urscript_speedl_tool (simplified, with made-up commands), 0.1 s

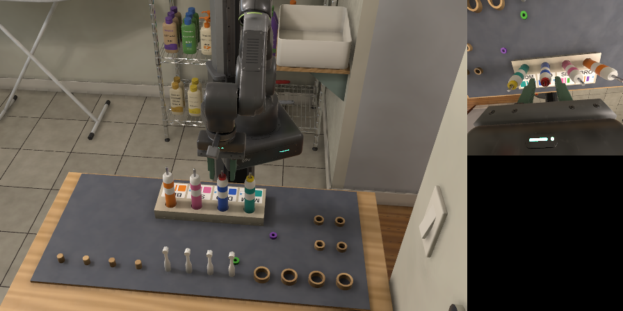R -32 864 930, 0 100 0, -99 0 11, 40. Base. Camera 1026, 0 65 76, 100 0 0

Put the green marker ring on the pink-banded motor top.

speedl(in_tool([0.106, -0.008, -0.001, 0.00, 0.00, 0.00]), a=5)
rq_move(163)
set_base([0.000, 0.000, 0.00])
